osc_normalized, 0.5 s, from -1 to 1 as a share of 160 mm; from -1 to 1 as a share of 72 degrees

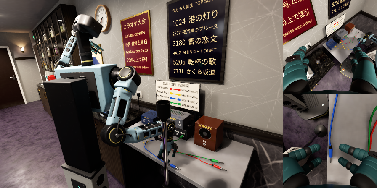R 144 -395 43, 0 0 -100, 96 -29 0, 38, tips 19 -27 112, 19 27 112, -19 28 112, -19 -27 112. L 467 267 696, 33 -68 -66, -90 -43 0, 112, tips 19 66 131, 19 -66 131, -19 -66 131, -19 66 131. Base. Camera -527 -589 651, 86 43 -28, 42 -90 -8

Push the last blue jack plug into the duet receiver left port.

[0.035, -0.011, -0.227, 0.000, 0.000, 0.000, 0.42, 0.000, 0.025, -0.015, 0.000, -0.022, -0.014, 0.000, -0.026, -0.017, 0.000, 0.028, -0.016, -0.001, 0.002, 0.000, 0.000, 0.000, 0.000, -1.00, 0.000, 0.000, 0.000, 0.000, 0.000, 0.000, 0.000, 0.000, 0.000, 0.000, 0.000, 0.000, 0.000, 0.000, 0.000]
